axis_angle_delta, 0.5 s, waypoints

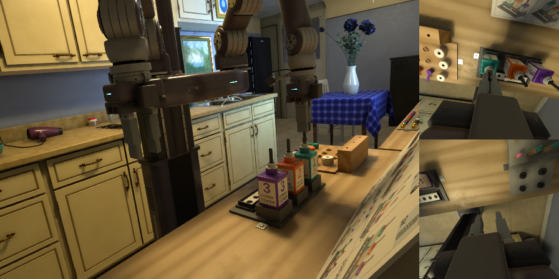R 285 -374 228, -1 1 -100, 1 -100 -1, 30. L 390 59 181, 0 -1 -100, 2 -100 1, 6. Base. Camera 715 -634 347, -69 69 -23, 72 68 -11

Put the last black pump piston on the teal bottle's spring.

left position: 0.1 0.0 -1.3; rotation: -0.33 -0.94 0.06 0.1; gripper: 0.4
base: 0.0 0.0 0.0
